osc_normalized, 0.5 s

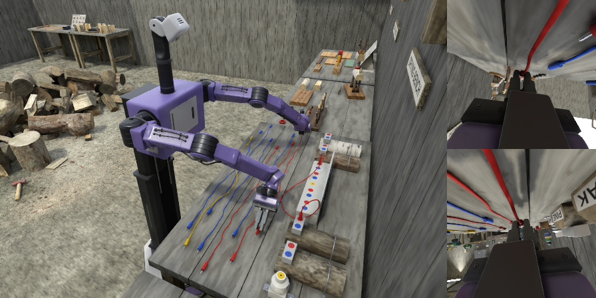R 575 -179 48, 4 -77 -64, 100 3 2, 11. L 528 685 45, -5 77 -64, -100 -9 -4, 11. Base. Camera 821 -894 883, -41 74 -53, 88 47 -2

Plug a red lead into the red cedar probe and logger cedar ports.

[0.060, 0.221, 0.223, 0.360, -0.218, -0.245, 0.99, 0.037, -0.091, 0.275, -0.267, -0.359, 0.345, 1.00, 0.000, 0.000, 0.000]
